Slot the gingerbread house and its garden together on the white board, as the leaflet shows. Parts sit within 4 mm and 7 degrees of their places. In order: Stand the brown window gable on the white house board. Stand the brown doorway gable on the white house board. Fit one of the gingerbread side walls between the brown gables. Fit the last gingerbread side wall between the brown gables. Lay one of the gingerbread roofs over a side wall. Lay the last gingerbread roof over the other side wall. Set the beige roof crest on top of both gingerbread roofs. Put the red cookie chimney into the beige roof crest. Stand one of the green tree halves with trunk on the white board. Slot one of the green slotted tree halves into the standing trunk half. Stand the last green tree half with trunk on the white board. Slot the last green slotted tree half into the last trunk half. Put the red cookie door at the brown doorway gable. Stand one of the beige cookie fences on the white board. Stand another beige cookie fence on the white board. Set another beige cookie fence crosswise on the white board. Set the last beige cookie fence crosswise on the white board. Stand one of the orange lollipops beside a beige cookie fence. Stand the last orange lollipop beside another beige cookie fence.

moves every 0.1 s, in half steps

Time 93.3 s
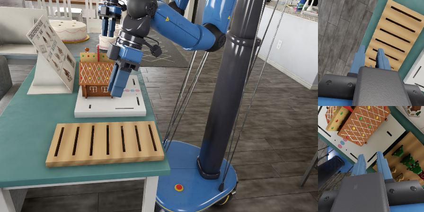C530 R457577534494597476413507549026e534547564 L485578394474594478460510591026e558549456

R532520571506536493500
R535522572506536493500
R535522572506538493500
R535520572508538493500
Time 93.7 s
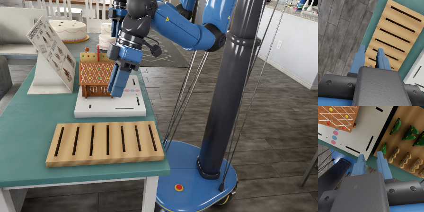C530 R463582548493598481428508569026e544549567 L485578394474594478460510591026e558549456

R537520572508536493500
R536520570506536493500
R535518568506538493500
R534518566508538493500
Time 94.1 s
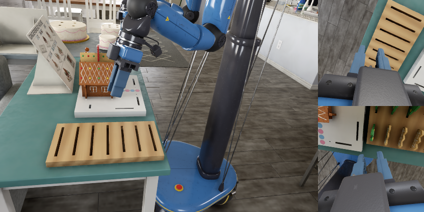C530 R472587566494599488455508589026e553549568 L485578394474594478460510591026e558549456

R534516564508536493500
R532514560508536493500
R530514555508538493500
R527512547509538494500
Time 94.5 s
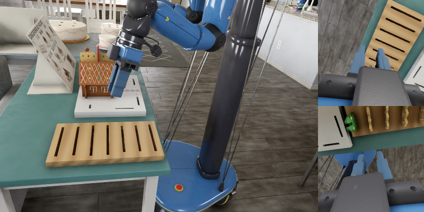C530 R479590579497600495483505598026e558549567 L485578394474594478460510591026e558549456

R522510541507536495500
R519508533506532493500
R513506523505524496500
R506502510
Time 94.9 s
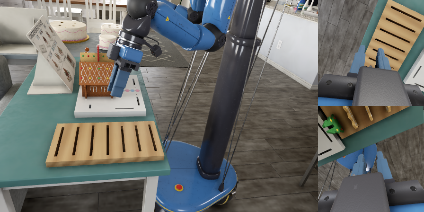C530 R483592586500600499505501600026e559549566 L485578394474594478460510591026e558549456

R501500504502502499500
hold
hold
B500500503
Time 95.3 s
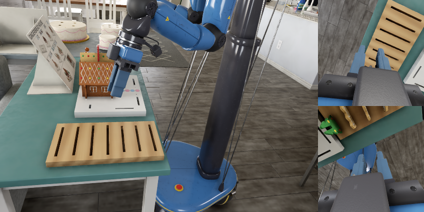C530 R484592587500600500508500600026e559549566 L485578394474594478460510591026e558549456

B501500515
B502499532
B503499547
B504499556
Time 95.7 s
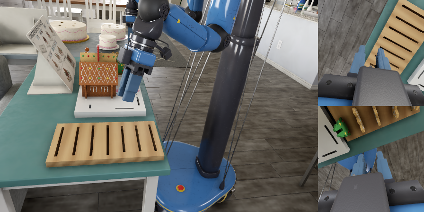C530 R477592579500600500499500600026e554549564 L496578387476594476452510587026e563549455

B504500558
B504499553
B503499542
B501500525
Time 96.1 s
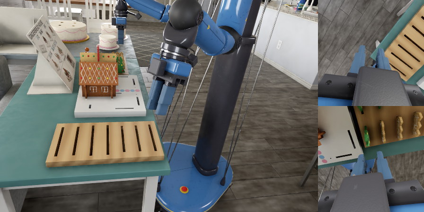C530 R466592562500600500483500598026e545549560 L515578375480594473439510578026e571549453

hold
hold
hold
hold
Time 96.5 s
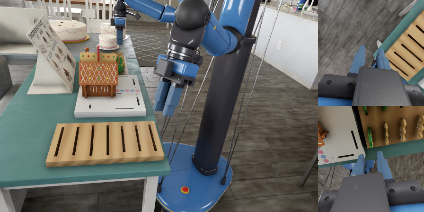C530 R466592560500600500481500598026e544549560 L518578374481594472437510577026e572549453

hold
hold
hold
hold
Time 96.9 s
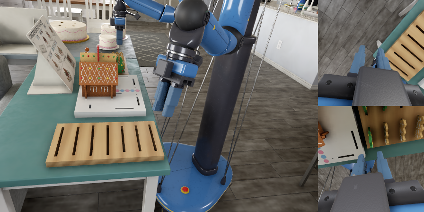C530 R466592560500600500481500598026e544549560 L518578374481594472438510577026e572549453

R500504500 L500502500
R500516500e500516500 L500516500e500516500
R500530500e500534500 L500532500e500534500
R500536500e500542500 L500538500e500542500
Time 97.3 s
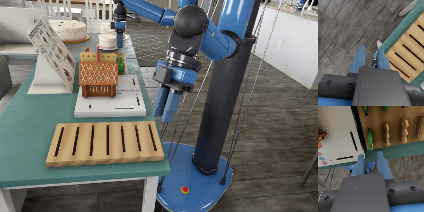C530 R466597560500600500481500598026e544552560 L518583374481594472438510577026e572552453

R500532500e500536500 L500532500e500536500
R500520500e500522500 L500520500e500522500
hold
hold
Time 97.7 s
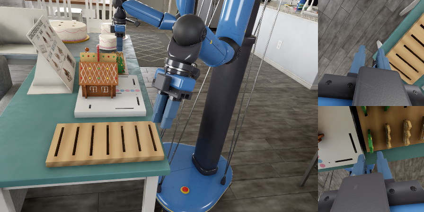C530 R466600560500600500481500598026e544558560 L518586374481594472438510577026e572558453

hold
hold
L500500500
R500506500
R500516500
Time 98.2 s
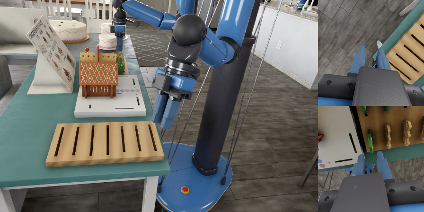C530 R466601560500600500481500598026e544557560 L518586374481594472438510577026e572557453

R499522498
R499522498
R499520498
R499512498
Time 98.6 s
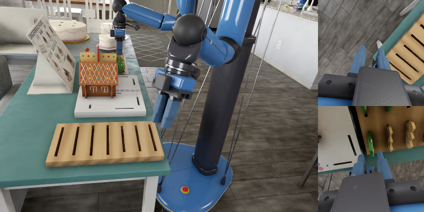C530 R466606560500600500481500598026e545557560 L518586374481594472438510577026e572557453

R500506500
hold
hold
hold
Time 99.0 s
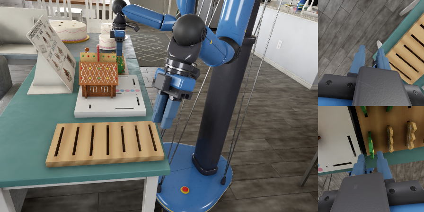C530 R466607560500600500481500598026e545557560 L518586374481594472438510577026e572557453

R501514502
R501528502
R501534502
R501532502
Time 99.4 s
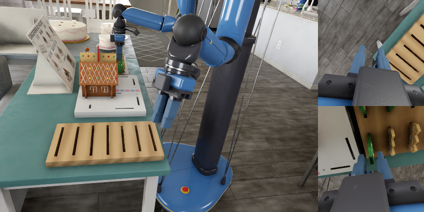C530 R466613560500600500481500598026e546557560 L518586374481594472438510577026e572557453

R502524499
R502512499
hold
R500500500
R500500500500500500482
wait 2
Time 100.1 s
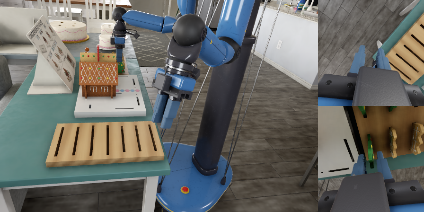C530 R466615560500600500481500598026e546557560 L518586374481594472438510577026e572557453

hold
hold
hold
hold
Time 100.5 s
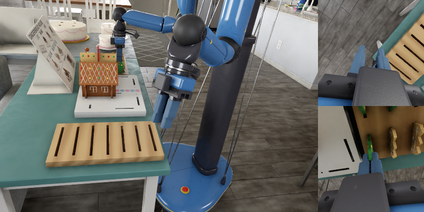C530 R466615560500600500481500598007e546557560 L518586374481594472438510577026e572557453

hold
R500486500
R500472500
R500458500
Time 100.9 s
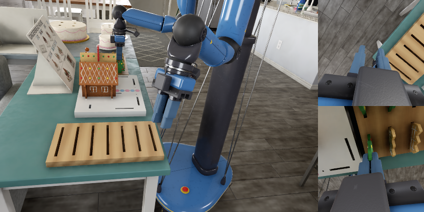C530 R466612560500600500481500598007e546557560 L518586374481594472438510577026e572557453

R497448497500498500500
R478442476501488504500
R458442454502478506500
R444446438505470507500
